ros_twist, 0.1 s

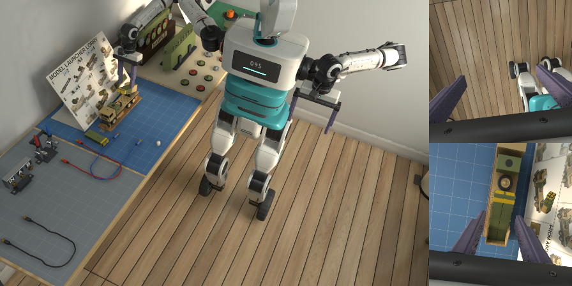R 212 -594 920, 22 -1 -97, 1 -100 1, 53. L 339 282 1184, 0 0 -100, 0 -100 0, 128. Base. Camera 1469 315 2191, -64 -22 -74, -41 91 9

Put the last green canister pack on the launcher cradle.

right_twist: {linear: {x: 0.146, y: 0.006, z: 0.073}, angular: {x: -0.01, y: 0.25, z: 0.81}}
right_gripper: {position: 0.053}
left_twist: {linear: {x: 0.000, y: 0.000, z: 0.000}, angular: {x: 0.00, y: 0.00, z: 0.00}}
left_gripper: {position: 0.128}
cmd_vel: {linear: {x: 0.000, y: 0.000}, angular: {z: 0.00}}
